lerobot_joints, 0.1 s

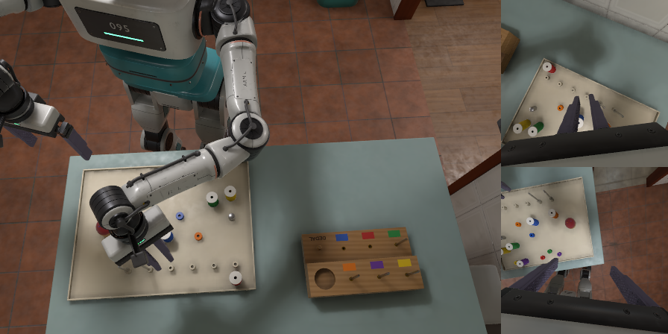R joints 110 22 -84 91 -71 102 -108, 435 -68 243, 0 0 -100, 0 -100 0, 128. L joints 86 25 -72 69 66 -105 -90, 608 221 134, 16 20 -97, 78 -63 0, 23. Torso joints 392. Base. Camera 691 455 1030, -37 -10 -92, -25 97 0
{"right_j1.pos": 110.3, "right_j2.pos": 22.0, "right_j3.pos": -84.5, "right_j4.pos": 90.7, "right_j5.pos": -70.7, "right_j6.pos": 102.5, "right_j7.pos": -108.2, "right_grip.pos": 100, "left_j1.pos": 86.4, "left_j2.pos": 24.7, "left_j3.pos": -72.2, "left_j4.pos": 69.2, "left_j5.pos": 65.6, "left_j6.pos": -104.6, "left_j7.pos": -89.7, "left_grip.pos": 18, "t1.pos": 392.4, "forward.pos": 0.0, "left.pos": 0.0, "turn_left.pos": 0.0}

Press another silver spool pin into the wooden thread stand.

{"right_j1.pos": 110.3, "right_j2.pos": 22.0, "right_j3.pos": -84.5, "right_j4.pos": 90.7, "right_j5.pos": -70.6, "right_j6.pos": 102.4, "right_j7.pos": -108.2, "right_grip.pos": 100, "left_j1.pos": 87.0, "left_j2.pos": 16.6, "left_j3.pos": -73.0, "left_j4.pos": 60.7, "left_j5.pos": 64.1, "left_j6.pos": -103.0, "left_j7.pos": -90.0, "left_grip.pos": 18, "t1.pos": 392.4, "forward.pos": 0.0, "left.pos": 0.0, "turn_left.pos": 0.0}
